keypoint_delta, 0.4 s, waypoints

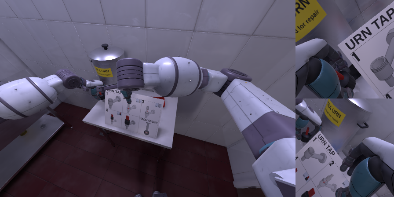R -105 388 372, -3 100 5, -22 -6 97, 41, tips 21 27 153, 33 89 155, 9 88 154. L -348 530 517, -1 100 -1, -40 -1 -92, 32, tips 21 -31 153, 34 -83 154, 9 -83 154. Base. Camera 721, 0 73 68, 100 0 0

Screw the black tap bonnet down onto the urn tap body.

R500500501501500495499500503t500500500m500500501 L499497502501500516503500480t501479495i498511497m500507498
